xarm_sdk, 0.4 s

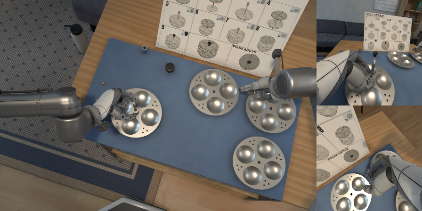R 722 -221 94, -8 66 -74, 41 -66 -63, 23, tips 15 31 134, 25 70 135, 6 70 135, -11 43 72. L 550 109 78, 11 -63 -77, -98 -18 1, 14, tips 15 -29 134, 16 -71 136, 7 -48 75, -11 -44 67. Base. Camera 314 -44 1039, 27 8 -96, 30 -95 0
right.set_servo_cartesian([721.7, -220.9, 94.3, -139.7, -12.4, 21.4])
right.set_gripper_position(187)
right.move_thumb(15.3, 30.9, 134.1)
right.move_index(25.1, 70.1, 135.1)
right.move_middle(6.5, 69.8, 135.3)
right.move_ring(-10.6, 43.4, 71.8)
left.set_servo_cartesian([550.4, 109.3, 77.7, 179.5, -39.8, -79.1])
left.set_gripper_position(115)
left.move_thumb(15.1, -29.3, 134.1)
left.move_index(16.4, -71.2, 135.6)
left.move_middle(7.0, -47.7, 75.2)
left.move_ring(-11.0, -43.7, 66.6)
base.move(0.0, 0.0, 0.0)

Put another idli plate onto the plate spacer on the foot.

right.set_servo_cartesian([739.8, -239.2, 72.9, -141.2, -12.7, 22.8])
right.set_gripper_position(189)
right.move_thumb(15.8, 30.8, 134.1)
right.move_index(25.1, 70.2, 135.1)
right.move_middle(7.2, 70.2, 134.6)
right.move_ring(-10.7, 43.2, 72.1)
left.set_servo_cartesian([552.3, 104.0, 167.4, 178.9, -39.9, -78.6])
left.set_gripper_position(166)
left.move_thumb(14.7, -25.0, 134.1)
left.move_index(15.9, -76.7, 135.6)
left.move_middle(7.0, -46.7, 79.2)
left.move_ring(-11.0, -43.6, 71.1)
